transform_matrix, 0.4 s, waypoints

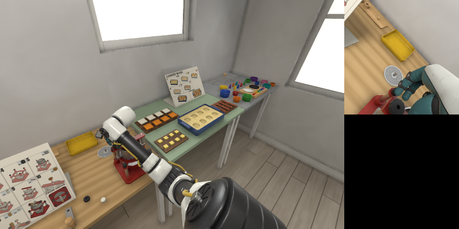R 546 -381 219, 0 0 -100, 100 -8 0, 33, tips 15 22 124, 24 71 126, 6 71 125, -10 40 63, -22 39 56. Base. Camera 37 -81 746, 43 -71 -56, -86 -52 0
matrix: 0.078 0.997 0.001 0.546 0.997 -0.078 0.004 -0.381 0.005 0.001 -1.000 0.219; gripper: 0.033; thumb: 0.015 0.022 0.124; index: 0.024 0.071 0.126; middle: 0.006 0.071 0.125; ring: -0.010 0.040 0.063; little: -0.022 0.039 0.056
base: 0.000 0.000 0.000

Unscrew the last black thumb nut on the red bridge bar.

matrix: 0.839 0.544 -0.002 0.546 0.544 -0.839 0.005 -0.381 0.001 -0.005 -1.000 0.217; gripper: 0.034; thumb: 0.015 0.023 0.124; ring: -0.010 0.040 0.065; little: -0.021 0.040 0.058
base: 0.001 0.000 0.000
